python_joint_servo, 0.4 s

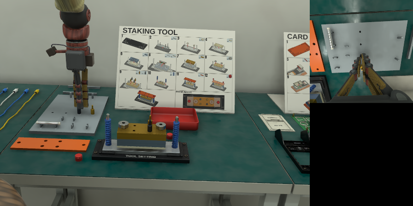R joints -9 46 23 65 0 46 86, 740 108 849, 0 0 -100, 97 22 0, 3. Torso joints 258. Camera -103 -321 1246, 90 20 -39, 23 -97 4
arm.servo_j([-0.149, 0.797, 0.405, 1.130, 0.000, 0.799, 1.496])
arm.gripper.move(0.003)
torso.move(0.258)

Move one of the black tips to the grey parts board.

arm.servo_j([-0.149, 0.797, 0.407, 1.132, -0.001, 0.796, 1.496])
arm.gripper.move(0.015)
